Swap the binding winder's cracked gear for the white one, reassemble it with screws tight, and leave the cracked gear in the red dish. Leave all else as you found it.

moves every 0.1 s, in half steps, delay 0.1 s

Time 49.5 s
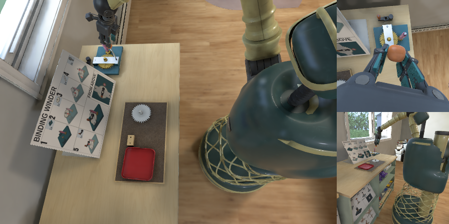C568 R413675418466593513537501593032e536562418

R501508513500424497500e522580651
R498508513500422497500e514592642
R497508514500420497500e505604632
R495508513499414499500
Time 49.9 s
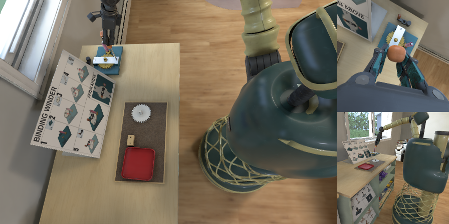C568 R413675420466594493480500598032e543578450

R492508512499412499500
R490508509500410500500
R490508507500408500500
R488506505501406499500
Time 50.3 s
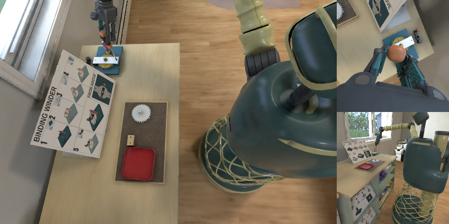C568 R411675423478594472423501564032e540600470

R487506504503404500500e436554505
R486506499503404500500e430544492
R486506497501402501500
R485506492501398501500
